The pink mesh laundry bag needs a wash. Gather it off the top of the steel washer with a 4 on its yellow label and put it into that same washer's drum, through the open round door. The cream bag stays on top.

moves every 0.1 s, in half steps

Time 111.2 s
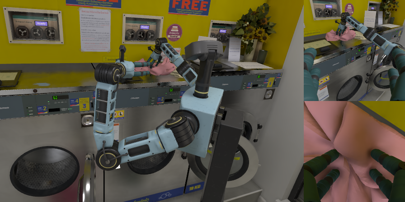C523 R513608677477589538562483576046t519470631i519532631m481533631r481467631e566590598 L488560480533510594595497468112t519566631i519434631m481434631r481566631e475630417

R501500496t500505500i500495500m500495500r500505500
Rt500505500i500495500m500495500r500505500
Rt500505500i500495500m500495500r500505500
Rt500505500i500495500m500495500r500505500
Rt500505500i500495500m500495500r500505500
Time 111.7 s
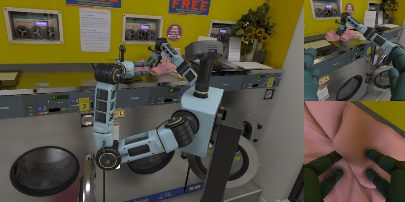C523 R513609677477589538562483576031t519478631i519525631m481526631r481474631e566590598 L488560480533510594595497468112t519566631i519434631m481434631r481566631e475630417

R502500494t500505500i500495500m500495500r500505500
Rt500505500i500495500m500495500r500505500
Rt500505500i500495500m500495500r500505500
Rt500505500i500495500m500495500r500505500
R503500497t500505500i500495500m500494500r500505500
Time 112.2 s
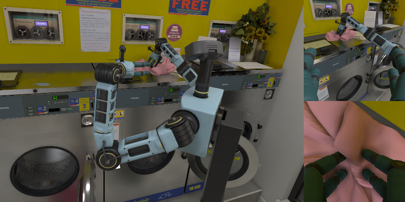C523 R513609677477589538562483577017t519485631i519518631m481520631r481481631e566590598 L488560480533510594595497468112t519566631i519434631m481434631r481566631e475630417

Rt500505500i500495500m500494500r500505500
Rt500505500i500495500m500494500r500505500
Rt500505500i500495500m500494500r500505500
R502500494t500506500i500495500m500494500r500506500
Rt500506500i500495500m500493500r500506500
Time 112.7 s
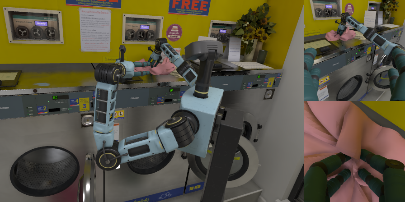C523 R513609677477589538562483577004t519492632i519512632m481513632r481487632e567590598 L488560480533510594595497468112t519566631i519434631m481434631r481566631e475630417

Rt500506499i500494499m500493499r500506499
R503500497t500507499i500493499m500492499r500507499
Rt500503499i500496499m500492499
Rm500494499r500507500
R501500496t500508496i500488495m500489495r500509496
Rt500518491i500474487m500476486r500523487
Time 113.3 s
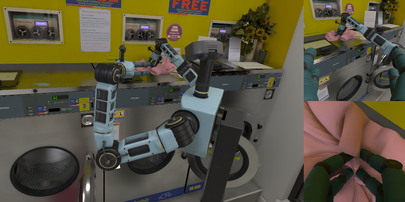C523 R513609677477589538562483576002t519495632i519512633m481509633r481491633e567591598 L488560479533510594595497468112t519566631i519434631m481434631r481566631e475630417

Rt500525484i500463476m500464475r500534476
Rt500528482i500460472m500462472r500537473
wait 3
R504500495
hold
hold
